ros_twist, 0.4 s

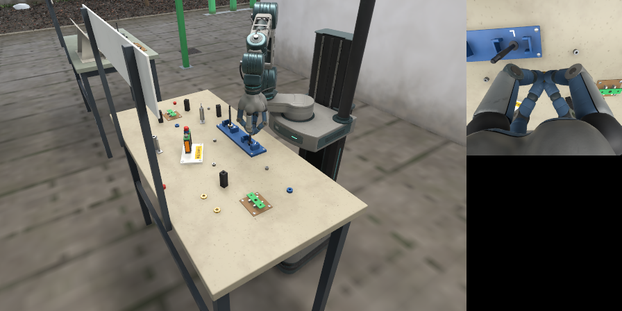R 392 62 139, 1 0 -100, 81 58 1, 5, tips 0 -12 155, 13 0 155, 0 11 155, -12 0 155. Base. Camera 1042 829 732, -48 -66 -58, -80 60 -2

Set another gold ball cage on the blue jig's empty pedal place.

twist: {linear: {x: -0.097, y: -0.139, z: 0.066}, angular: {x: 0.01, y: 0.00, z: 0.13}}
gripper: {position: 0.000}
thumb: {thumb_x: 0.000, thumb_y: 0.000, thumb_z: 0.000}
index: {index_x: 0.000, index_y: 0.000, index_z: 0.000}
middle: {middle_x: 0.000, middle_y: 0.000, middle_z: 0.000}
ring: {ring_x: 0.000, ring_y: 0.000, ring_z: 0.000}
cmd_vel: {linear: {x: 0.000, y: 0.000}, angular: {z: 0.000}}
